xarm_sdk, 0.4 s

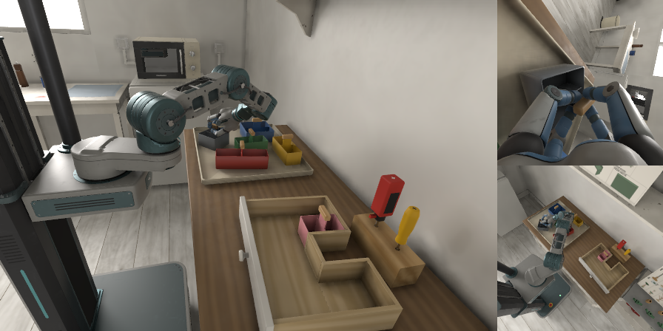R 436 427 93, -52 63 -57, 29 76 58, 12, tips 0 -11 156, 20 0 156, 0 20 156, -11 0 156. Base. Camera 266 -742 562, 25 84 -49, 97 -26 5
arm.set_servo_cartesian([435.6, 427.1, 93.1, 134.6, -35.4, -170.3])
arm.set_gripper_position(63)
arm.move_thumb(0.0, -10.5, 155.7)
arm.move_index(19.6, 0.0, 156.5)
arm.move_middle(0.0, 20.4, 156.2)
arm.move_ring(-11.3, 0.0, 156.0)
base.move(0.0, 0.0, 0.0)

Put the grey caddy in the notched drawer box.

arm.set_servo_cartesian([437.9, 415.7, 130.4, 134.6, -35.4, -170.4])
arm.set_gripper_position(0)
arm.move_thumb(0.0, 6.9, 144.6)
arm.move_index(-9.7, 0.0, 138.3)
arm.move_middle(0.0, -8.8, 138.1)
arm.move_ring(15.8, 0.0, 136.0)
